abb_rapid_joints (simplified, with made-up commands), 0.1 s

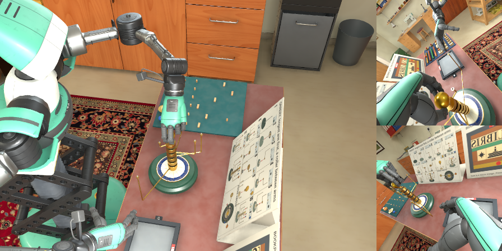R joints 107 133 -107 127 -45 58 -173, 296 -336 923, -8 88 -48, 96 -5 -27, 96, tips 15 -12 123, 21 106 124, 4 106 125, -13 107 122, -28 104 102. L joints 102 20 -82 88 109 -67 -33, 469 -98 971, 2 0 -100, 15 99 0, 27, tips 14 -25 124, 23 -68 125, 6 -66 124, -10 -43 56, -22 -42 51. Torso joints 190. Base. Camera 493 -869 1869, 3 67 -74, 100 -7 -2
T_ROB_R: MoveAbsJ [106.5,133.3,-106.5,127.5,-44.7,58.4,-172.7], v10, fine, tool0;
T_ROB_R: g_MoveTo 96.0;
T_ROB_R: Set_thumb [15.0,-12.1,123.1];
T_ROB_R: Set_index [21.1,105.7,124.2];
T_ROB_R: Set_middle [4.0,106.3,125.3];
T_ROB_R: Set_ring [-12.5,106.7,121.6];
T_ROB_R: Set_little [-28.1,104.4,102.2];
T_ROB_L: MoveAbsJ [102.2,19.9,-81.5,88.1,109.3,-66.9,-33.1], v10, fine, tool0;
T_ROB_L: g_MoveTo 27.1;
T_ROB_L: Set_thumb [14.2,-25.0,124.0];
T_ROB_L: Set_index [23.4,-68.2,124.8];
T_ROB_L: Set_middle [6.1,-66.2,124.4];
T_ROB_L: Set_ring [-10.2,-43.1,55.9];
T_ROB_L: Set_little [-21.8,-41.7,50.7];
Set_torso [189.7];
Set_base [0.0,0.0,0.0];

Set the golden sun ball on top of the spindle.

T_ROB_R: MoveAbsJ [106.5,133.4,-106.5,127.5,-44.7,58.5,-172.8], v10, fine, tool0;
T_ROB_R: Set_thumb [14.9,-12.0,123.1];
T_ROB_R: Set_index [21.1,105.6,124.3];
T_ROB_R: Set_ring [-12.6,106.7,121.6];
T_ROB_L: MoveAbsJ [100.4,11.8,-78.7,74.3,117.6,-81.7,-60.2], v600, fine, tool0;
T_ROB_L: g_MoveTo 12.2;
T_ROB_L: Set_thumb [16.4,-39.1,120.9];
T_ROB_L: Set_index [22.4,-59.3,122.4];
T_ROB_L: Set_middle [5.9,-60.7,122.2];
T_ROB_L: Set_ring [-10.6,-42.6,55.6];
T_ROB_L: Set_little [-21.4,-41.7,50.6];
Set_base [0.0,0.1,0.0];
